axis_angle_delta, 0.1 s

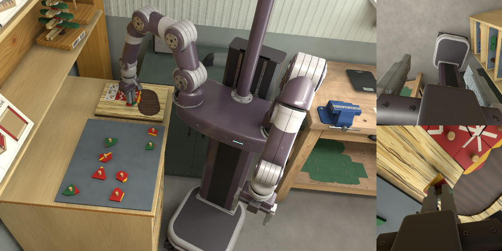R 0 -523 77, 2 0 -100, -97 23 -2, 11. L 394 206 236, 0 0 -100, 0 -100 0, 94. Base. Camera 950 193 1127, -64 -27 -72, -45 89 7

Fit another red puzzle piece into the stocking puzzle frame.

right position: -6.8 -0.4 0.0; rotation: -0.07 0.20 0.98 5.1; gripper: 0.0
left position: 0.0 0.0 0.0
base: 0.0 0.0 0.0
